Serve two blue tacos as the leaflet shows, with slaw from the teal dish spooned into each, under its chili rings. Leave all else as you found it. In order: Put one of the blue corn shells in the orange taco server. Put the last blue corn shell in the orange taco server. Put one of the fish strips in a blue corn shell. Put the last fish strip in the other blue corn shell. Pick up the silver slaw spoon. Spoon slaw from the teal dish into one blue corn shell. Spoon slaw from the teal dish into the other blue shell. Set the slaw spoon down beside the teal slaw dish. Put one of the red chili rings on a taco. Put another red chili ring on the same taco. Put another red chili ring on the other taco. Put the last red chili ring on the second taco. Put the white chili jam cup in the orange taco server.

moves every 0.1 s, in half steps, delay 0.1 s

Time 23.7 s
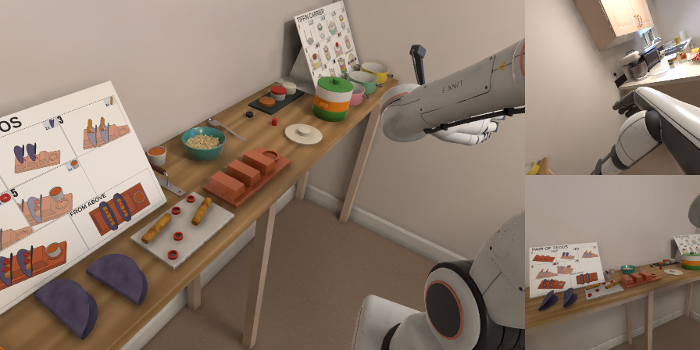C538 R618593448524542588597487479136t521485675i530648677m506649678r482650673l460647646e584517312

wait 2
Ri501500500m501500500r500485502l500497502
Ri503500500m502500500r501441491l502469509
Ri503500500m503500500r502416458l509424494
Rr503430424l510414454
Rr502469435l506445436
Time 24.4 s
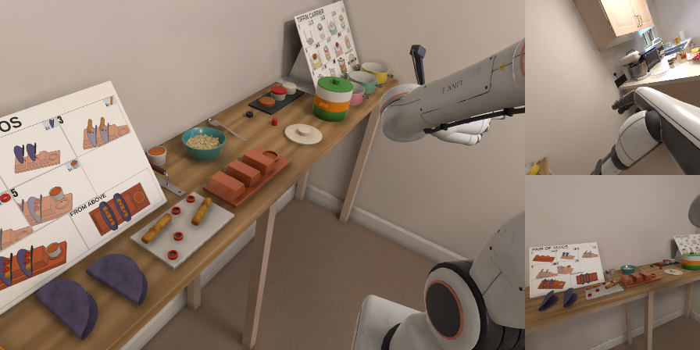C538 R618593448524542588597487479136t521485675i533648677m508649678r484573646l466588650e584517312

Rr501494466l501486452
Ri501500500r501500492l500501478
Ri501498501r501500497l501502491
R481496510504494502500t500506501i500491501m500494500
R455492526506486505500t500511502i500486501m500488500
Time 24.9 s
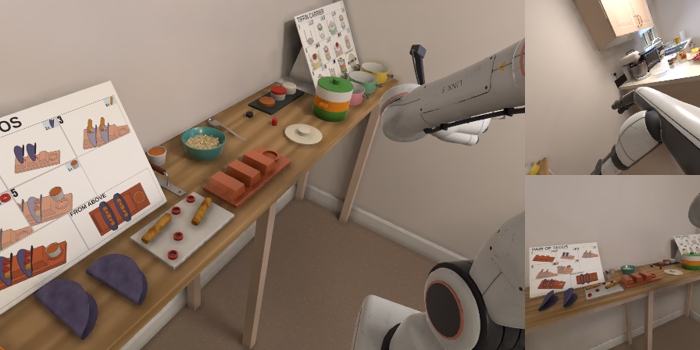C538 R618592448524541588597487479136t521484675i534647677m509649678r486557595l469555586e584517312

R432488539510478507500t500512501i500488500m500488500
R420486546512472511500t500513500i500490499m500488500
R413484545512470511500t500510500i500489500m500488500
R408486542510470512500t500511500i500488500m500488500
R405488536510470512500t500512500i500487500m500488500
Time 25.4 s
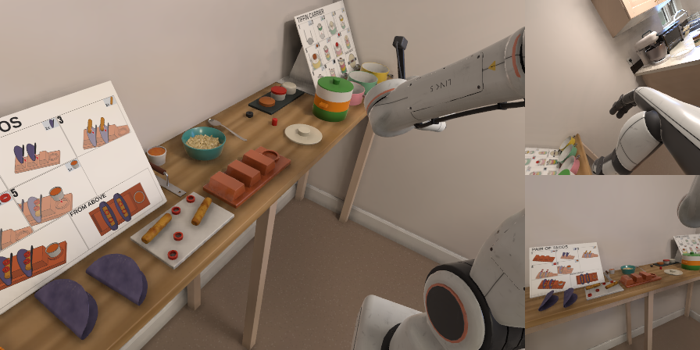C538 R596589460501533594600497500103t521503677i533626678m509629678r486557594l470556585e584517314

R403488531507468513500t500510500i500488500m500488500
R401488525507468513500t500510500i500488500m500488500
R401488521505468512500t500509500i500488500m500488500
R400492515502468513500t500510500i500488500m500488500
R400494511502468513500t500510500i500488500m500488500
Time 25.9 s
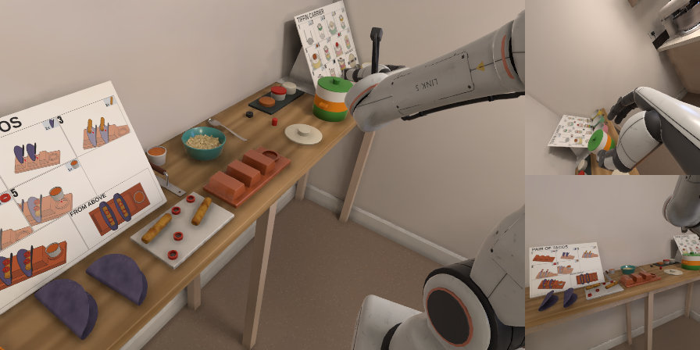C538 R569586468472526592596507527067t522520677i533606678m509610678r486557594l470556585e584517316

R398494505501468512500t500510500i500488500m500488500
R398496501499468511500t500510500i500488500m500488500
R397498494496468512500t500511500i500495500m500488500
R399500490496470512500t500511500i500495500m500495500
R400500484495470509500i500499500
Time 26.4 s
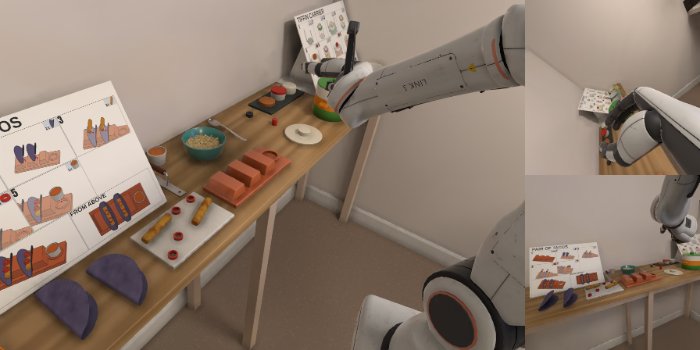C538 R539585469445522581584517552034t522535677i534590678m509591678r486557594l470556585e584517318

R400502479494470508500t500506498i500494499m500496499r500500498l500500499
R401504473493468510500t500502500i500499500m500498500r499500500l501500500
R403506470492468507500t500503499i500499499m500499499
R406508464490470506500t500510498i499496499m500497498r500501498l500500498
R408510461488472505500t500501500i500501500m501500500r501500500l500499500
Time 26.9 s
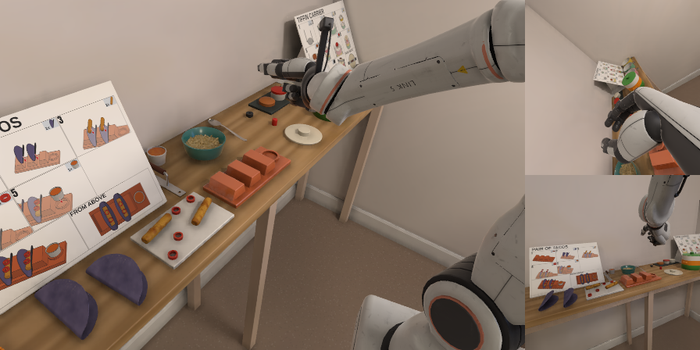C538 R511586462425521562566527570023t522543676i534587677m509588677r486557594l470556585e583517320

R409512455487472504500t500501500i500501500m500499500r501500500l500499500
R409514450487470502500t500504499i500499500m500497500r500500497l501501498
R416516445486470502500t500497501i500502501m500501501r499500501l500501501
R419520440485472499500t500501500i500499500m500500501r499500500l500501500
R422520437483472498500t499496502i500502501m500503501r500500503l500500502
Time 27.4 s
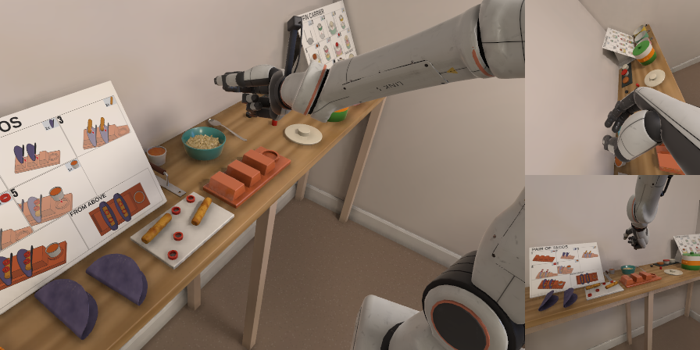C538 R486591448411525539546538580018t522547676i533587678m509586677r486557592l470556584e582517322

R424522433482472495500r500500501
R436520437485476494500
R452516445488482496500
R465510455490486497500
R466510457489486494500
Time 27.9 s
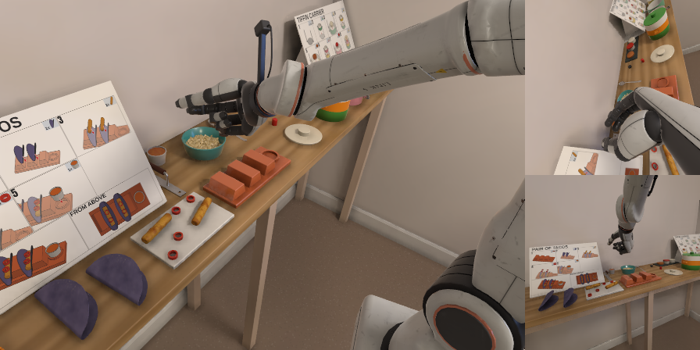C538 R469598432407531517531548582022t521545677i533588678m509588678r486557594l470556585e581517323

R461516446487484491500
R452528428484480487500
R453534417482480482500
R458536412482480479500
R469538409483482477500
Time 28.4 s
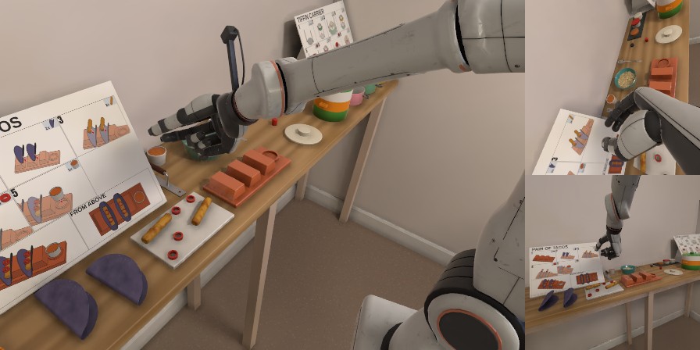C538 R458605413410543498525556579022t521545677i533588678m509588678r486557594l470556585e579517324

R476542408483482476500
R485542411484484469500
R496542417488488467500
R505536426493492465500
R513532437497496462500
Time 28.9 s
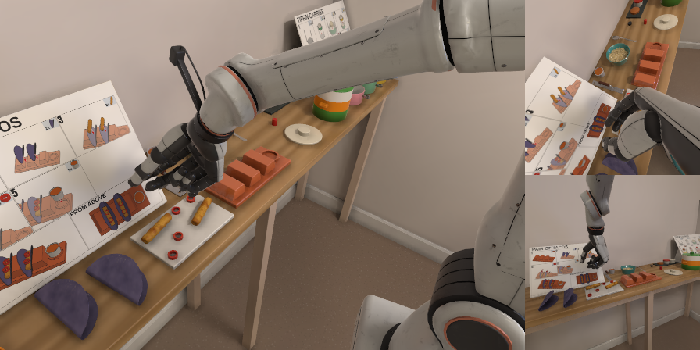C538 R455618390425564481532559574022t521545677i533588678m509588678r486557594l470556585e576517325

R516522452501500469500
R513514471502500479500
R507504486502500488500
R503502495
hold
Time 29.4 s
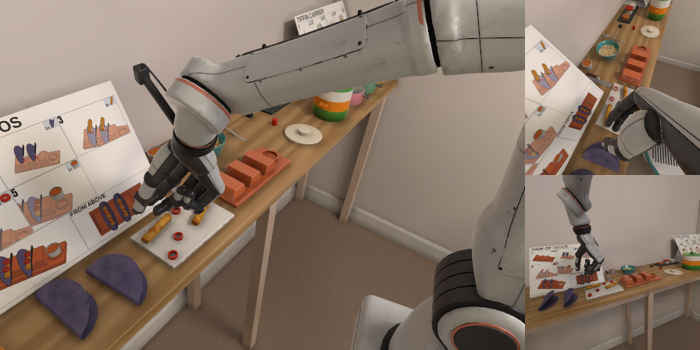C538 R458623381440579483544550575022t521545677i533588678m509588678r486557594l470556585e573517326

hold
R503498499
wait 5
R502498501
hold
hold
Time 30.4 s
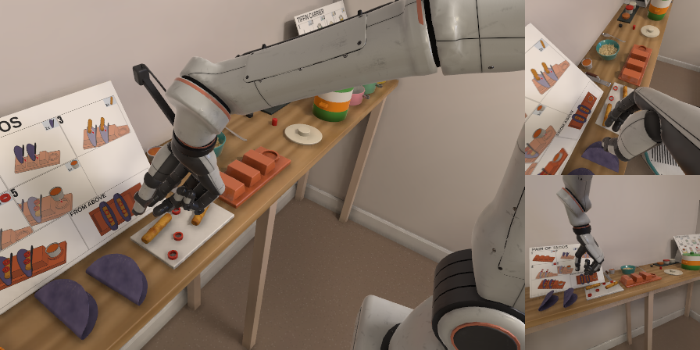C538 R458623381440578483544550575022t521545677i533588678m509588678r486557594l470556585e573517326

R496522491
R489548483500498500500
R484568478
R483570477500498500500
R485558481
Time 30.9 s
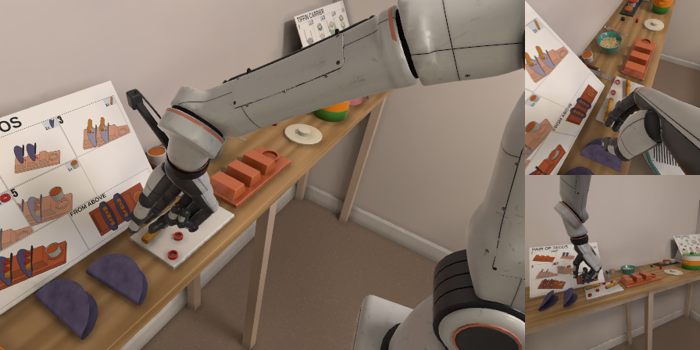C538 R455634377441579482543550575022t521545677i533588678m509588678r486557594l470556585e568518327

R493538487
R498518495
hold
hold
R503498499
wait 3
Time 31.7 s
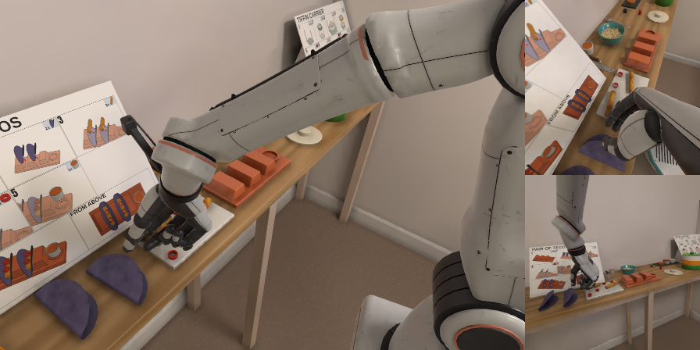C538 R454641375441579482543550575022t521545677i533588678m509588678r486557594l470556585e562519329

R495508488
R488518476
R486522470
R487520473t500505500i500496500m500497500
R491516479t500507500i500494500m500495500
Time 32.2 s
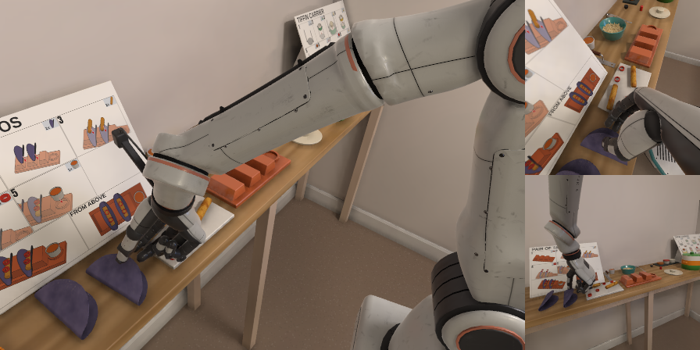C538 R451645370441579482543550576022t521545677i533588678m509588678r486557594l470556585e559520329

R494510486t500507500i500493500m500495500
R499504493t500506500i500493500m500495500
R501500498t500506500i500493500m500495500
Rt500506499i500493499m500495500
Rt500501499i500498499m500495500
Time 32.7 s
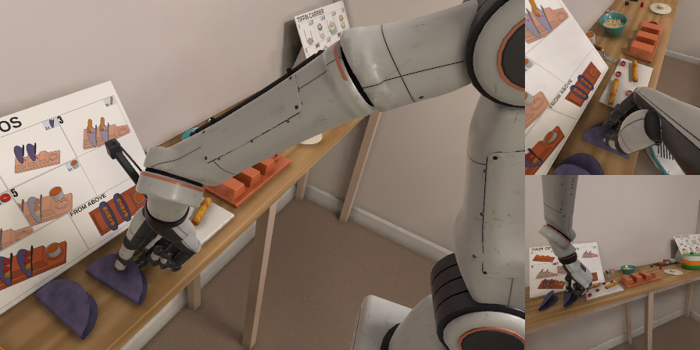C538 R449647367441579482543550576004t521554678i534578679m509580678r486557594l470556585e557521329

Rm500495500
Rt500504499i500496499m500500499
Rt501508498i499494499m500499499r500500498l501500499
Rt501512497i499493498m500499498r500500496l501500496
R502496501t501513496i498493497m500497498r500500496
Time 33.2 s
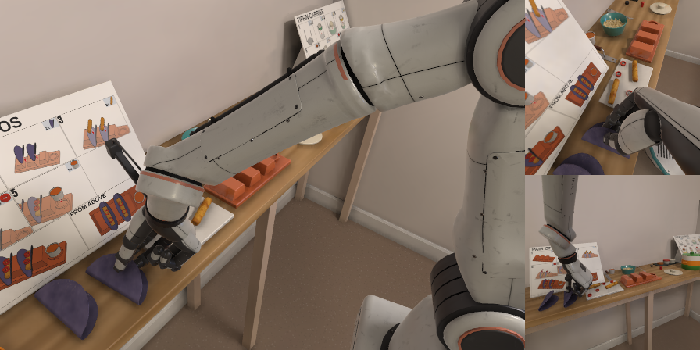C538 R449647367441579482543550575000t521554677i534576679m509576677r486557592l470556583e557521329

R504486502m500498499r500500496l501501496
R506470505r500500496l501501496
R518456525506500497500m500498499r500501496
R533448549514500491500t502510497m499496498r500501496l500501497
R543448565517502489500r500501496l500501497
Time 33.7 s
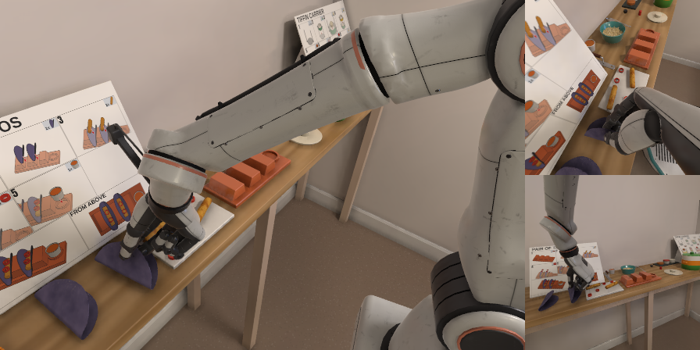C538 R452640371443580484544547577000t521556676i534574678m509576677r486557586l470557578e560520328

R546454571520504488500
R549460575523504487500r499501496l500501497
R551464576523504487500
R552468577523504487500
R551472579523504487500i499496499r500502499l500501499
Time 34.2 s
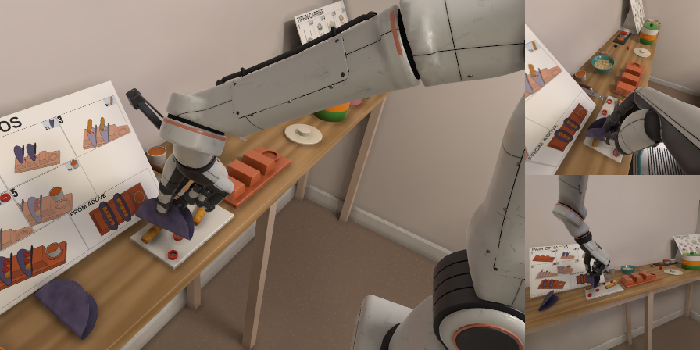C538 R466629392452588500550527583000t520556676i534575678m508576676r486558581l469559573e568518327

R553478580524504485500
R553484580525504486500
R552488581525504486500r499502499
R555492581525504486500
R555498581525506486500
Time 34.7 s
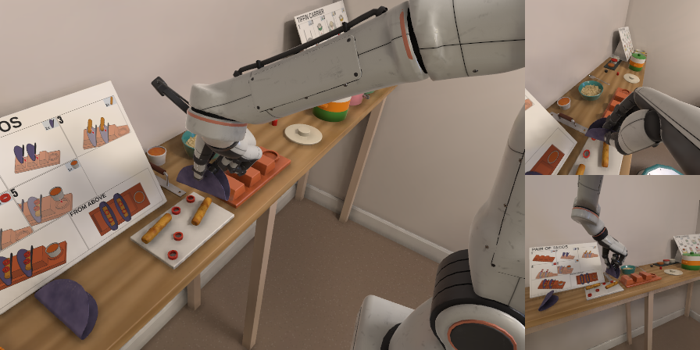C538 R481624414464591520553503585000t520556676i534575678m508576676r486561580l469560573e570518328

R555504581526506484500
R554512582526504484500
R553516580525504486500
R551524579525504486500
R548528572523504487500
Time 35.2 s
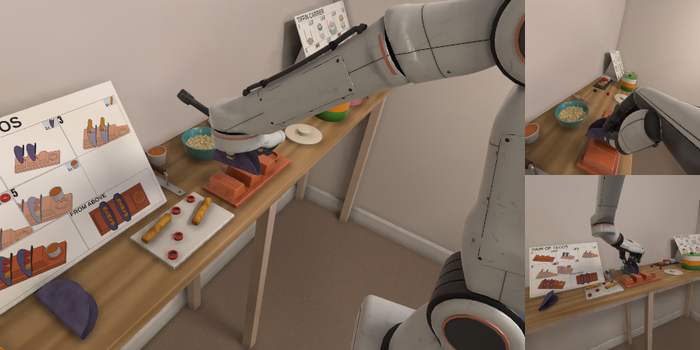C538 R496627437477589540554478581000t520556676i534575678m508576676r485561580l469560573e566519333

R540528557519504490500
R529522540514504494500
R515512519
hold
R501498498503500499500
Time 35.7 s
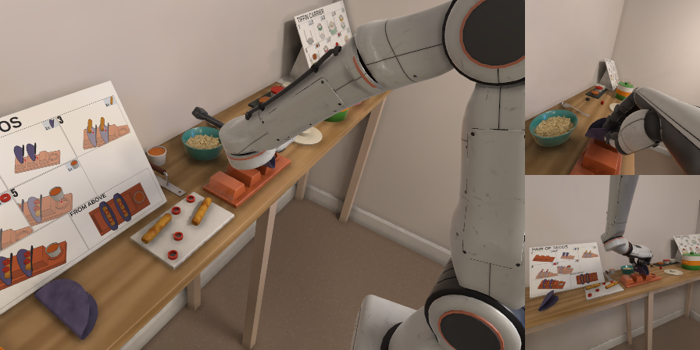C538 R504632449484585550554466577000t520556676i534575678m508576676r485561580l469560573e560522340

hold
hold
R500514500503508504500
R500528500503514508500
R500534500502510505500
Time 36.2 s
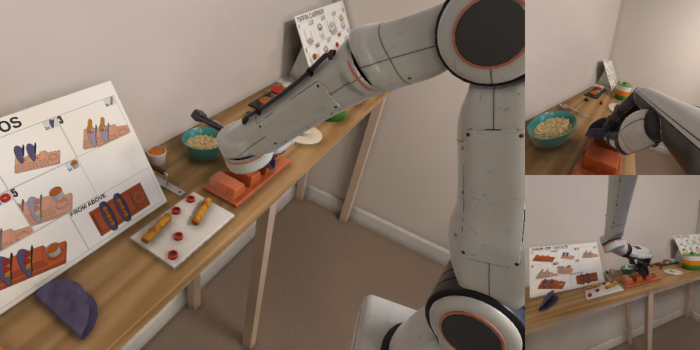C538 R504634449484584552557465574000t520556676i534575678m508576676r485561580l469560573e558522341

R502532501t503509498m500495498
R500528500
R501522498
hold
R503502499
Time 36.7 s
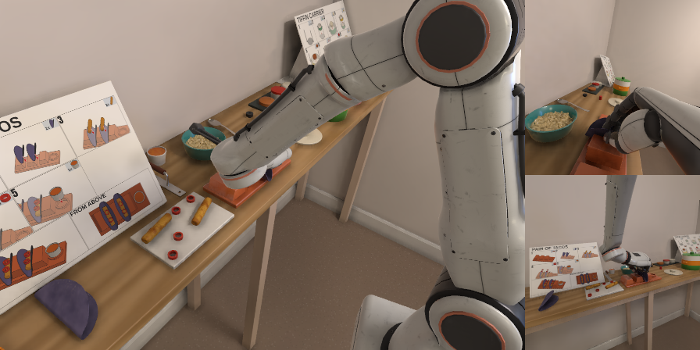C538 R504641449485583553560465572000t521556677i534575678m509575677r485561580l469560573e553525345

hold
hold
Rt502507498i499496499m500497498
Rt500502499i500499499m500499499
R503500499t500499500i500501500m500501500
Rt500498500m500501500
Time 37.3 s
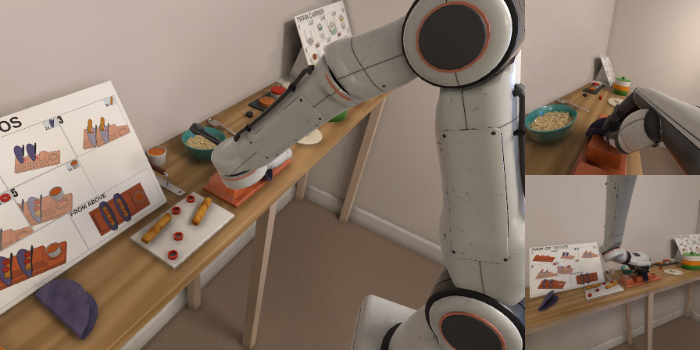C538 R504641449484584553560466572000t521556677i534575678m509576676r485561580l469560573e553525346

Rt500498500i500502500m500502500
Rt500497500i500502500m500502500
Rt500493500i500509500m500506500r500499502l500499502
Rt499492500i500506500m500506501r500500505l500500504
Rt499491501m500504501r500499506l501498505
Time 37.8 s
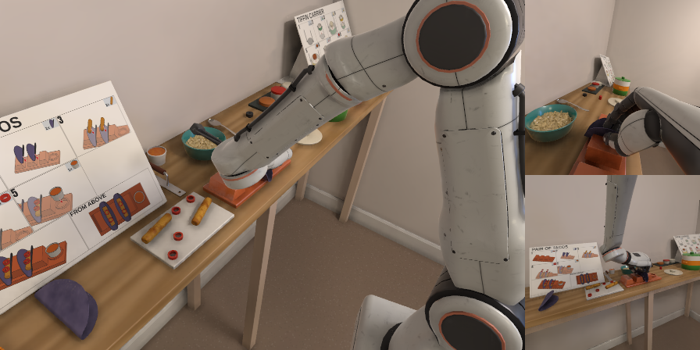C538 R504641449485584553560466572007t522554676i534582678m509581677r485560581l468559574e553525346

Rr501495506l502497508
R500500500t499493501r501496506l502496505
Rr500499506l501498504
Rr500501505l500500503
Rt498494501r500500503l500500502
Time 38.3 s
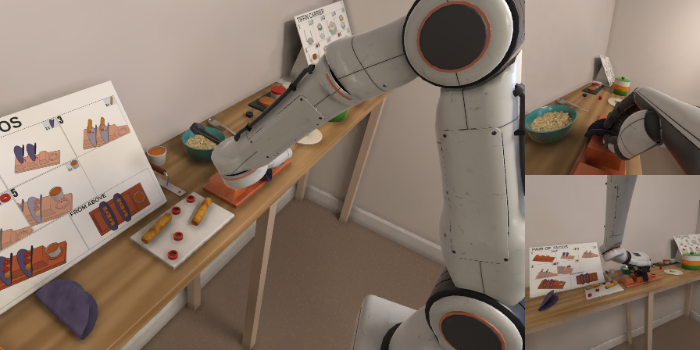C538 R504641450485584553560466572013t522550676i534584678m509584678r486557591l470555582e553525345

Rt498494502r500500502l500500502
R499496497
R497470494
R493444487t498492501i500504500m500504500
R482428475496500503500t500497500
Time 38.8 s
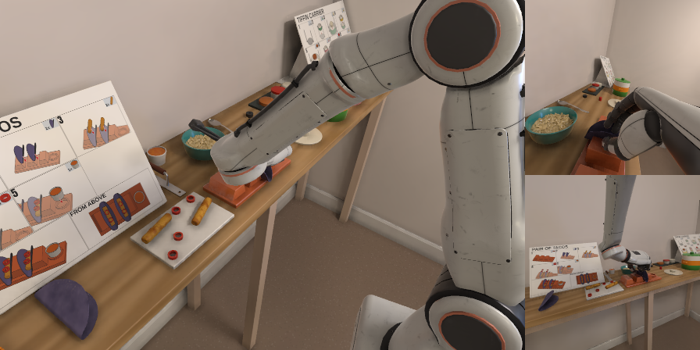C538 R504637449485584553560465572018t520544678i534584678m509584678r486557594l469555585e554524344

R471430460490498506500t501501499m500504500
R458434442486498509500
R449442428483498511500
R442456420480498512500
R439464418479496514500
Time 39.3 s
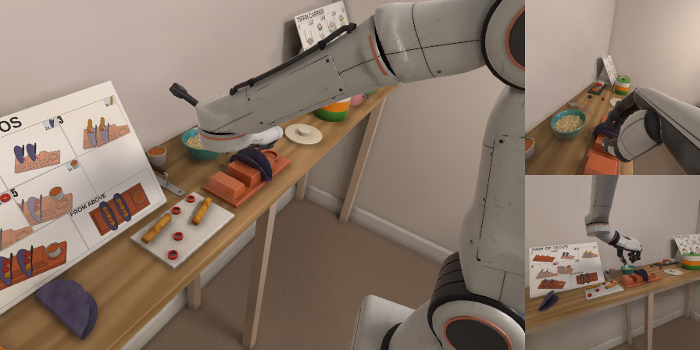C538 R493620434478587544562478576023t521544677i534588678m509588678r486557594l469556585e564519333

R440474417478496516500
R439480414476496515500
R439490414476496515500
R436496415476496515500
R437504413476496515500
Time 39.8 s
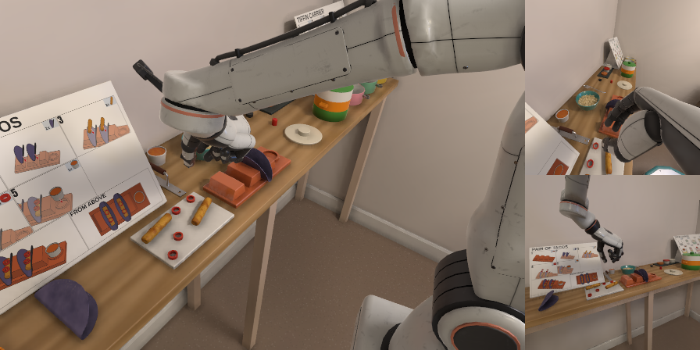C538 R473616408464590525561503579023t521544677i534588678m509588678r486557594l469556585e568518327

R439512414476496515500
R439520414476496515500
R440526417476496515500
R440532417478496516500
R443538418479496514500
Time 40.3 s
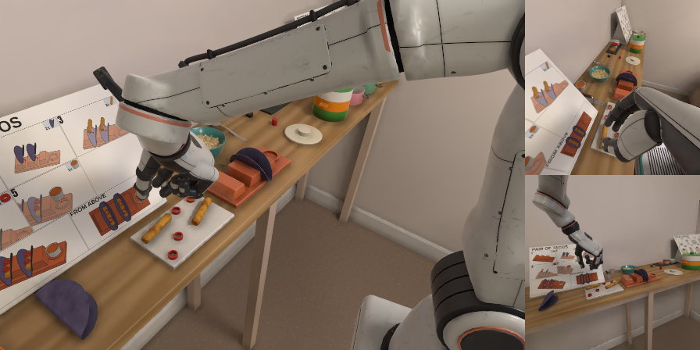C538 R457621386453588509558524578023t521544677i534588678m509588678r486557594l469556585e564519327

R446546422479496514500
R445552424479496514500
R449560428479496514500
R454562433482496513500
R466552448486498510500
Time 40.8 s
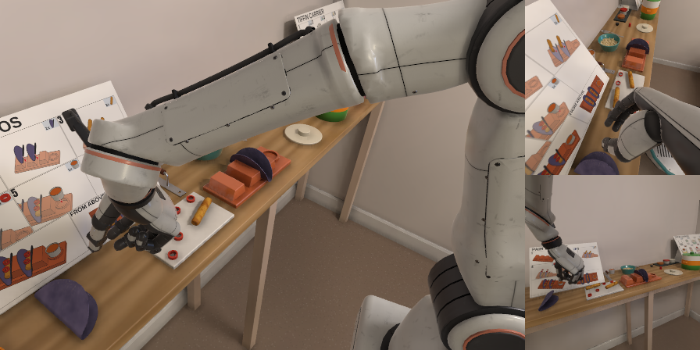C538 R441635365443582493553543573023t521544677i534588678m509588678r486557594l469556585e555521326

R477538466490498506500
R490520484494498503500
hold
hold
R502498501
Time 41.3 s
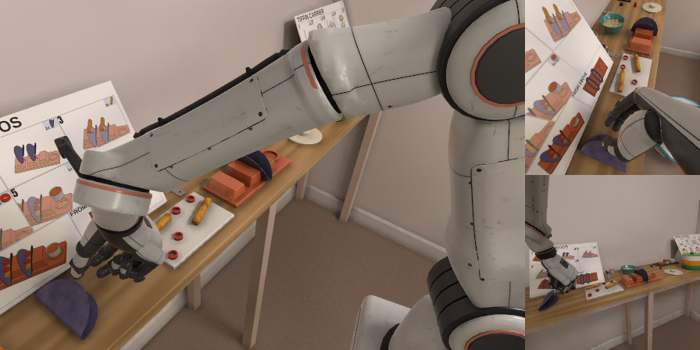C538 R436642358439579488550549571023t521544677i534588678m509588678r486557594l469555585e549523326

hold
hold
hold
R494508490
R486518479
R481524472
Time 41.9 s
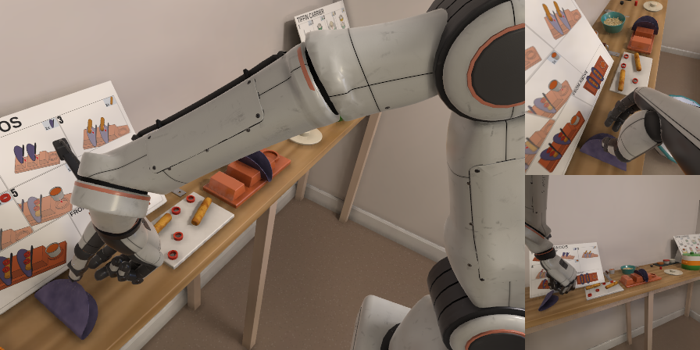C538 R435643356440579487550550571023t521544677i534588678m509588678r486557594l469556585e549523326

R483522473t500504500i500496500m500498500
R488516480t500506500i500494500m500496500
R493508487i500494500m500496500
R498502495t500505500i500494500m500495500
R503500499t500504500i500494500m500495500
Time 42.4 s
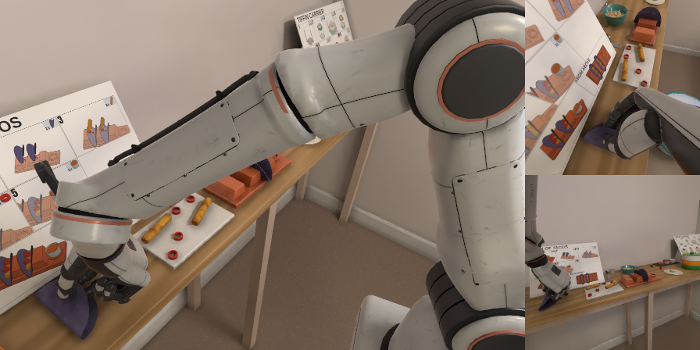C538 R431648351440579488550550571012t521550677i534582678m509584678r486557594l469556585e543526325

Rt500504500i499493499m500495500
Rt500505500i499494499m500495500
Rt500500499i500498499m500495500
Rt500500499m500495500
R502500501t500504499i499498499m500500499
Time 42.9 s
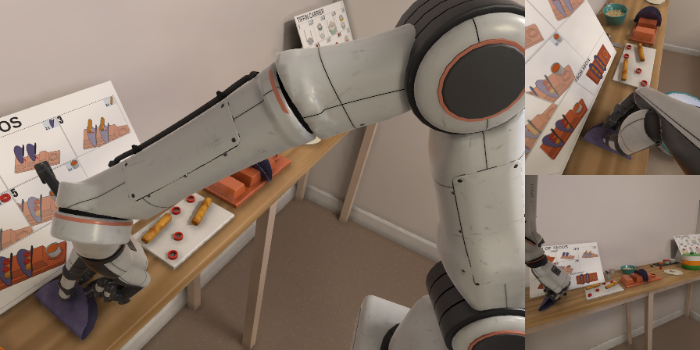C538 R431648351439579487550550571003t521552677i534576678m509576678r486557594l469556585e543526325

Rt501509498i499496499m500500499r500500498l501500498
R502496501t501513497i499494498m500499498r500500496l501501496
R503484504i498493498r500500496
R505470512503500499500m500498499r500500496l501501496
R523460534507500495500r500500496l501501497
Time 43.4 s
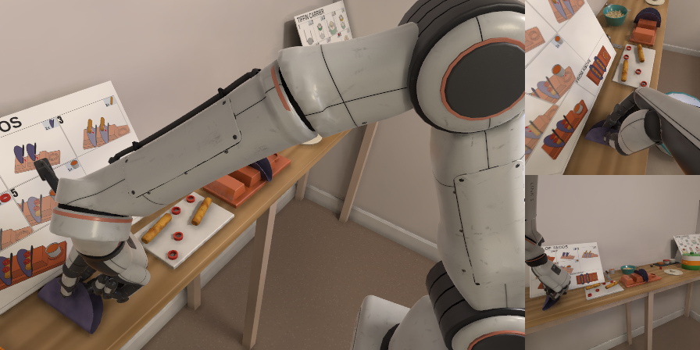C538 R431646351440579488550550571000t521556676i534575678m509576676r486557590l470556581e543526325

R543458556514500490500m500496499r500500496l501501497
R555462572518500487500r500501496l500501497
R557466577521500486500
R559470578521500486500r500501496l500501497
R560474579521502486500
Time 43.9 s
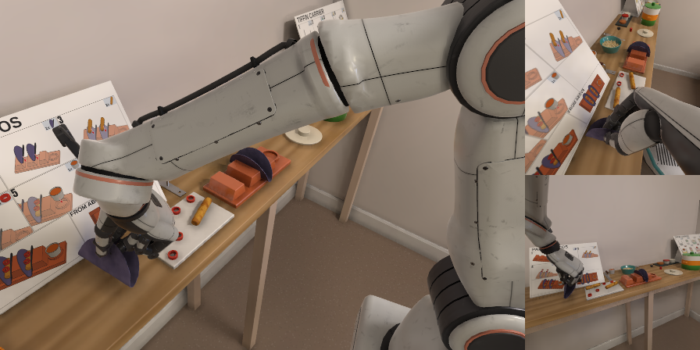C538 R444636369448586499554534577000t521556676i533574678m509575677r486558584l470558576e551522326

R562476580523502487500m499497498r499501497l500501497
R562478580524502485500
R560482579524502485500r499502498l500501498
R559486581524502485500
R559488581524502485500
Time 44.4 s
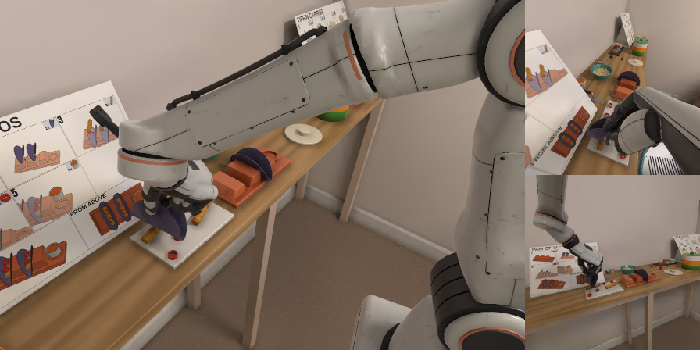C538 R461631391460590516557511582000t521556676i533574678m508575676r486559580l469560573e558520328

R562490580524502485500
R562494580524502485500i500496499r500502499
R562498580524502485500
R560500579524502485500
R559502581524502485500
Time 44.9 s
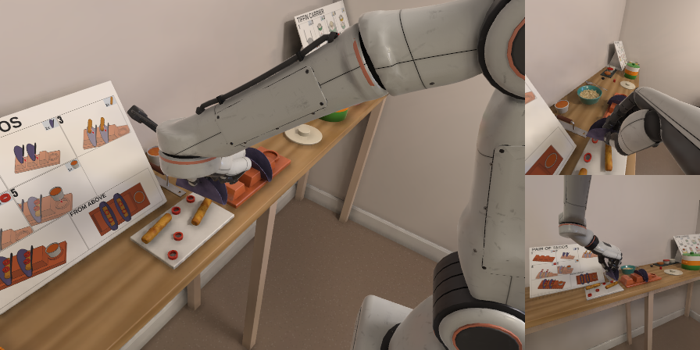C538 R478629414472590533556487582000t521556676i534574678m508575676r486561579l469560572e561520330

R563508583524502485500
R559514576523502487500
R548514559519502490500
R532510542515502492500
R517506520
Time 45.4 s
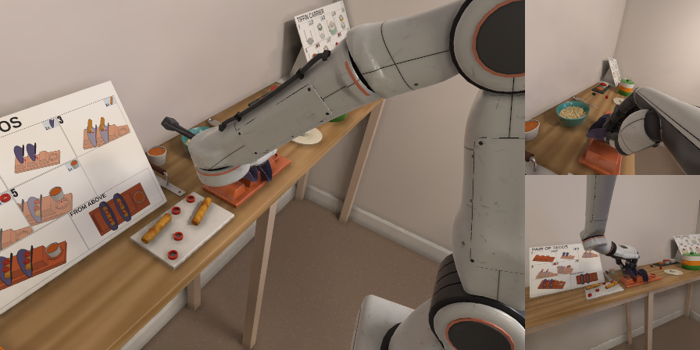C538 R493631434483586548554467577000t521556676i534574678m508575676r486561579l469560572e558521335

hold
hold
hold
hold
R500516500512506502500
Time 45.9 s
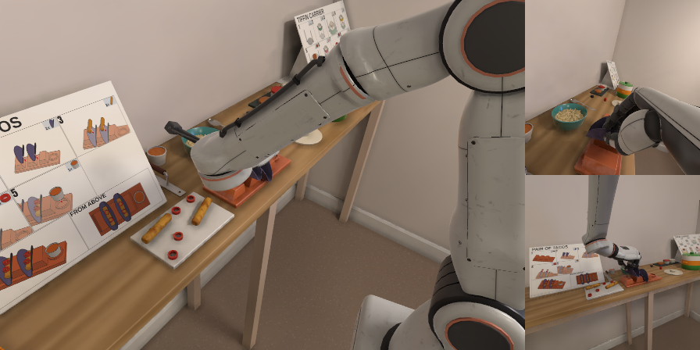C538 R494632435484585551554464576000t521556676i534574678m508575676r486561579l469560572e557522337

R501534498522510505500t502508498m500496498
R499546497520508506500
R498544499
R502536501
R503526499
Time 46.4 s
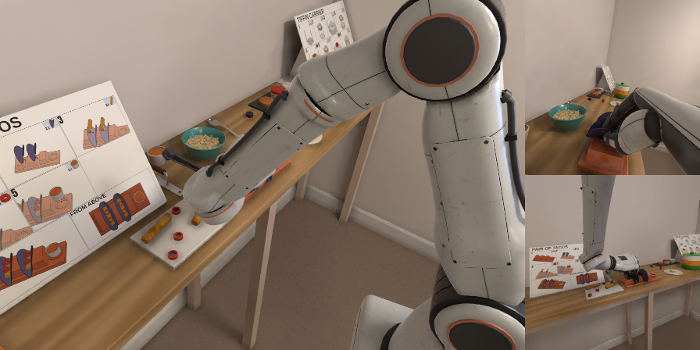C538 R494641436485577561559457569000t521556677i534574678m509575676r486561579l469560572e546527341

R503514499500500500500
Rt500505498i498494497m499494497
R504512502
hold
R504510502
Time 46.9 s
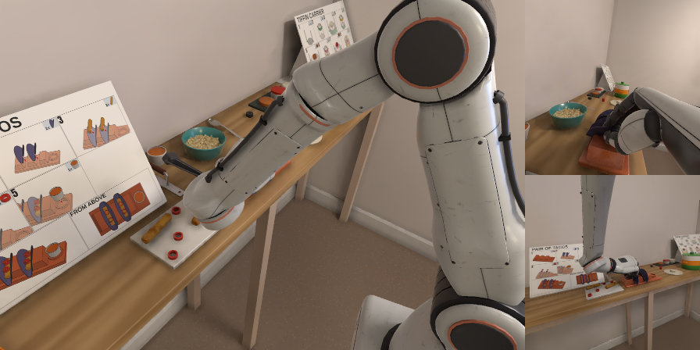C538 R494642435484577562559457568000t523558675i534576678m508576676r486561579l469560572e544528342

R504506502
R504502502
R504502502
hold
hold
R502498501500500500500t499505499m500495498
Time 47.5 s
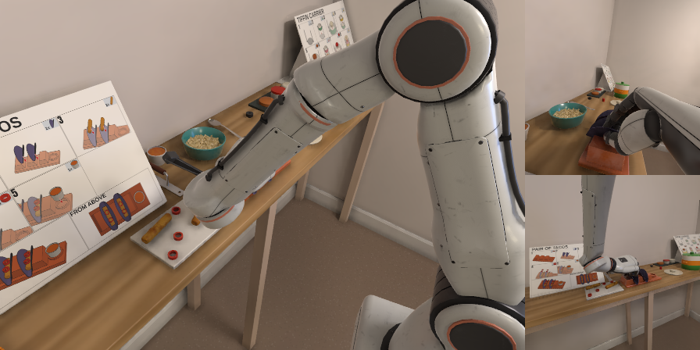C538 R494642436484577562559457568000t522557676i534576678m508575676r486561579l469560572e545528342

hold
hold
R501502498
R502498501
R502498501
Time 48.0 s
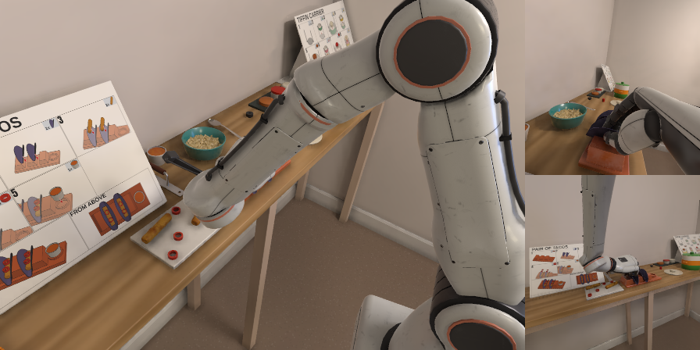C538 R494642436484577562559457568000t522557676i534575678m509575676r486561579l469560572e545528342

hold
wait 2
R503500499t500503499i499497499m500498499
R503504499t500501500i500499500m500499500
Rt500499500i500501500m500501500
R503504499t500498500i500501500m500502500r501500500l499500500
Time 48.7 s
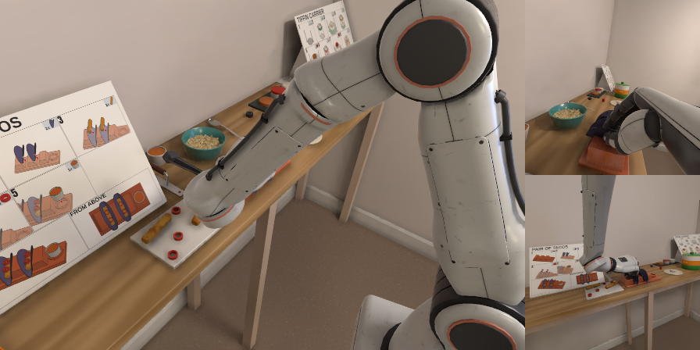C538 R494642436484577562559457568000t522556676i534576678m509576677r486561579l469560572e545527342

Rt499496500i500502499m500502499
Rt499495500i500502499m500502499
Rt499492501i500507500m500506501r499498505l501500502
Rt498490501r499498505l502497505
Rt498489502i500504501r499497510l502497508
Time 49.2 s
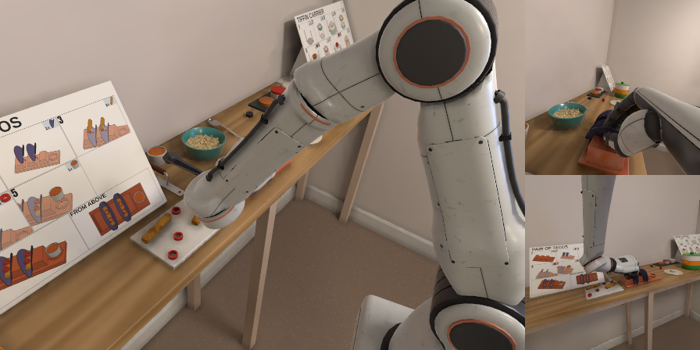C538 R494642436484577562559457568005t523555675i534582678m509581677r486560582l468560573e545528342

Rt497489502r500499506l501498504
R501502498498500499500t497489503r500500505l501497505
Rt497488503r500500503l501498504
Rr500500503
Rt496488502r500499502l500500502
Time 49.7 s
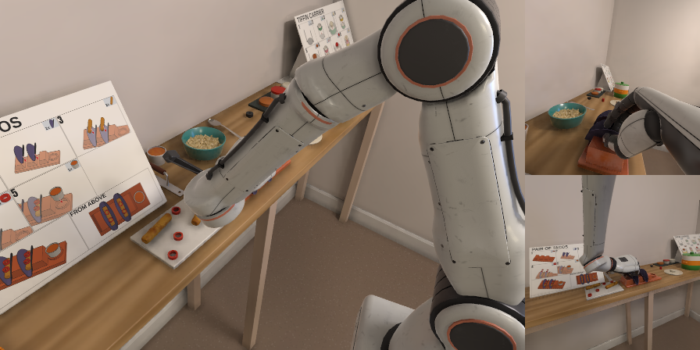C538 R494641436484577562559458568010t523552676i534584679m509583678r486558591l470554582e545527341

Rt496487502r500499502l500501502
R499490497t496487503
R497464494t495487503
R494448490t496490502
R496446491t501504499
